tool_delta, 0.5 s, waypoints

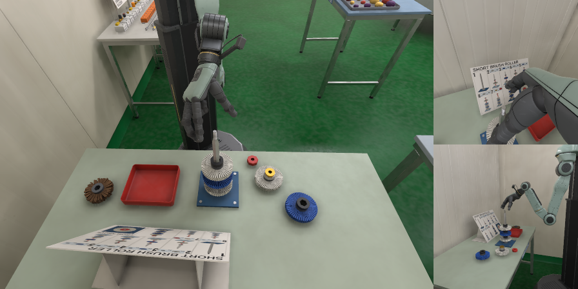R -20 434 456, 34 86 -38, -74 0 -67, 115, tips 19 -14 147, 31 125 149, 9 126 150, -13 49 80. Base. Camera 783, -3 75 66, 100 4 0

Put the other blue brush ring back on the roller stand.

R583440551500500500500t500500500i500500500m500501500r500500500 B500500500
